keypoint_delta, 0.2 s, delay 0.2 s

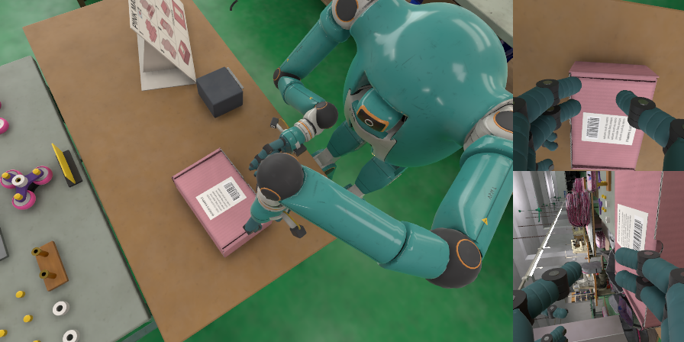R 38 734 346, -79 15 -60, 12 99 9, 29, tips 0 -24 145, 12 23 147, -12 23 147. L 59 667 185, 0 100 -1, -80 -1 -61, 31, tips 0 25 146, 12 -23 147, -12 -23 147. Base. Camera 1678, 5 91 41, 100 -5 0

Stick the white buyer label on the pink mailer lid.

R496489505501503500501494498t500500500i500500500m500500500 L500500500496501497504501503t500501500i500500500m500500500 B500500500
